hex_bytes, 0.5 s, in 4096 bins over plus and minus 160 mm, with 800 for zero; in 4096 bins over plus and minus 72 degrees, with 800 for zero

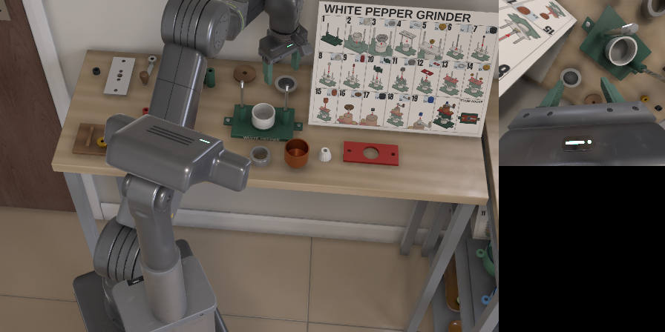R 89 1278 1231, 0 100 -1, -80 0 -59, 72. Base. Camera 1372, 1 80 59, 100 -1 0

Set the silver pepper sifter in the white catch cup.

74B6959FC8007FA82A589800800800
